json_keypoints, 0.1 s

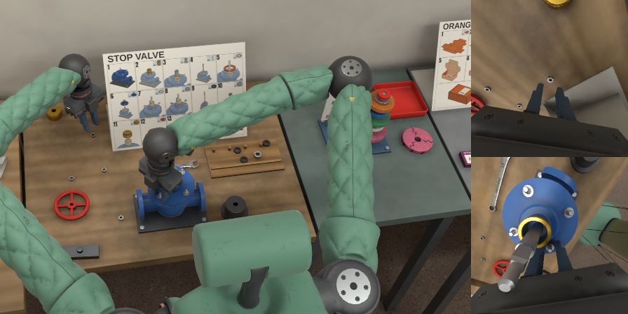R 547 60 922, 0 0 -100, -83 -56 0, 23. L 900 190 834, -17 -12 -98, 56 -83 0, 25. Base. Camera -459 309 2437, 56 -25 -79, -29 -95 10
{"right": {"points": [546.6, 60.2, 1042.0, 564.6, 71.8, 922.0, 529.0, 47.7, 922.1]}, "left": {"points": [920.4, 204.1, 951.2, 912.1, 171.0, 833.9, 887.0, 208.4, 833.8]}, "base": [0.0, 0.0, 0.000]}

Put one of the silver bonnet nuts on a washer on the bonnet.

{"right": {"points": [546.8, 60.2, 1041.7, 567.2, 73.4, 921.6, 526.6, 46.0, 921.7]}, "left": {"points": [920.4, 204.2, 948.2, 912.0, 171.2, 830.9, 886.9, 208.5, 830.8]}}
